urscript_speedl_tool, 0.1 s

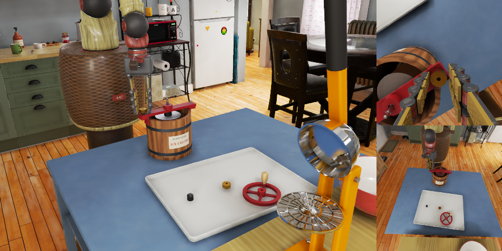R -172 386 1107, 0 100 -1, -100 0 0, 32. Base. Camera 1435, -1 38 92, 100 3 0

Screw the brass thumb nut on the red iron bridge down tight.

speedl(in_tool([0.000, 0.000, 0.000, 0.00, 0.00, 0.00]), a=5)
rq_move(217)
set_base([0.000, 0.000, 0.00])
